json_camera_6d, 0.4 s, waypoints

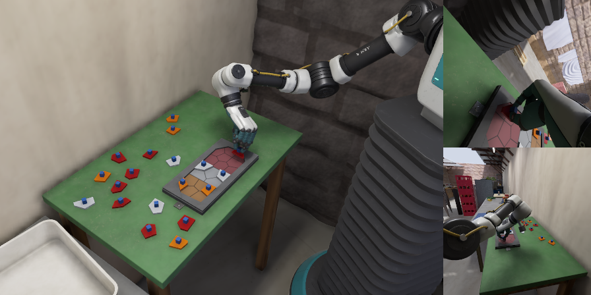R 60 1 1267, -22 90 37, 79 39 -47, 2, tips 15 34 124, 16 58 126, 7 44 67, -10 41 60, -22 40 55. Base. Camera 1726, 3 -77 -64
{"arm": {"position": [0.060, 0.001, 1.267], "rotation": [0.569, -0.190, 0.800, 0.791, 0.391, -0.470], "gripper": 0.002, "thumb": [0.015, 0.034, 0.124], "index": [0.016, 0.058, 0.126], "middle": [0.007, 0.044, 0.067], "ring": [-0.010, 0.041, 0.060], "little": [-0.022, 0.040, 0.055]}, "base": [0.000, 0.000, 0.000]}

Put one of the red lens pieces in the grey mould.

{"arm": {"position": [0.060, 0.008, 1.273], "rotation": [0.572, -0.189, 0.798, 0.789, 0.393, -0.472], "gripper": 0.000, "thumb": [0.015, 0.039, 0.123], "index": [0.016, 0.053, 0.124], "middle": [0.007, 0.044, 0.068], "ring": [-0.010, 0.042, 0.060], "little": [-0.021, 0.040, 0.055]}, "base": [0.000, 0.000, 0.000]}
